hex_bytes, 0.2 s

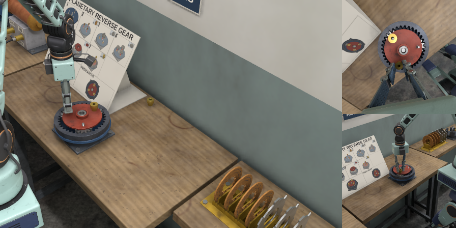R -272 825 1017, 0 100 0, 29 0 -96, 25. Base. Camera 934, 5 64 77, 100 -7 0

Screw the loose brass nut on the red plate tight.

7FF7FC8038017F9DB6E53800800800
